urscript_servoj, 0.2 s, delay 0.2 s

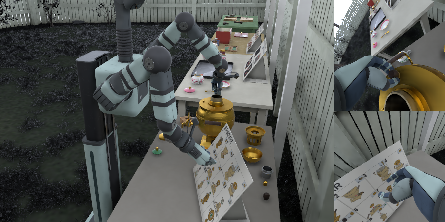R joints 135 16 -11 133 -30 37 38, 473 -190 932, 36 73 -58, 70 -62 -35, 20, tips 12 17 104, 13 62 105, 5 37 62, -8 33 56. L joints 143 -7 -12 112 20 -38 91, 433 347 974, 4 -13 -99, 32 -94 13, 19, tips 15 -23 104, 20 -57 105, 5 -54 104, -8 -36 47. Torso joints 731. Base. Camera 570 -1180 1611, -24 87 -44, 96 27 0
servoj([2.3574, 0.2775, -0.1988, 2.3250, -0.5184, 0.6445, 0.6558]) # right
rq_move(192) # right
set_thumb([0.012, 0.017, 0.104]) # right
set_index([0.013, 0.062, 0.105]) # right
set_middle([0.005, 0.037, 0.062]) # right
set_ring([-0.008, 0.033, 0.056]) # right
servoj([2.4944, -0.1201, -0.2103, 1.9490, 0.3522, -0.6583, 1.5856]) # left
rq_move(193) # left
set_thumb([0.015, -0.023, 0.104]) # left
set_index([0.020, -0.057, 0.105]) # left
set_middle([0.005, -0.054, 0.104]) # left
set_ring([-0.008, -0.036, 0.047]) # left
set_torso([0.731])
set_base([0.000, 0.000, 0.0000])

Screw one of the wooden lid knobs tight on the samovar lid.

servoj([2.3574, 0.2772, -0.1986, 2.3243, -0.5179, 0.6440, 0.6569]) # right
servoj([2.4949, -0.1183, -0.2100, 1.9513, 0.3504, -0.6542, 1.5851]) # left
rq_move(164) # left
set_thumb([0.015, -0.017, 0.104]) # left
set_index([0.020, -0.063, 0.105]) # left
set_middle([0.005, -0.060, 0.105]) # left
set_base([0.000, 0.000, 0.0003])
